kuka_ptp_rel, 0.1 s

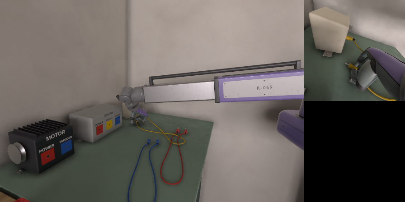R joints 12 81 272 -39 -87 124, 763 -284 -3, 20 -15 -97, -60 -80 0, 0, tips 18 36 104, 19 57 103, 7 32 76, -8 28 68, -16 31 59. Torso joints 607. Base. Camera 541 627 348, 14 -96 -22, -99 -16 3

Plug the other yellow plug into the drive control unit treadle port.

PTP_REL {A1 -0.07, A2 0.69, A3 -1.5, A4 0.03, A5 -0.58, A6 -0.39}
SET_little({little_x -0.2, little_y 0.0, little_z -0.9})
